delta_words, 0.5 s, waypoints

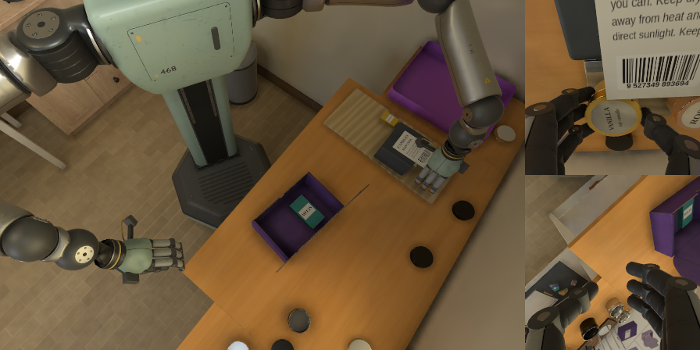R -223 793 78, 53 85 -2, 80 -50 32, 34, tips 0 -26 145, 23 25 147, 0 25 146, -23 25 147. L 528 892 337, 12 98 -14, 75 0 67, 57, tips 0 39 145, 23 -29 147, 0 -36 146, -23 -25 146. Base. Camera 957, 0 93 36, 100 0 0

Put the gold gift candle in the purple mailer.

R right 0 tipaway 0 open 1t500500500i500500500m500500500r500500500 L left 33 up 85 away 7 tipaway 0 close 15t500482496i500512498m500510499r500508498 B500500500
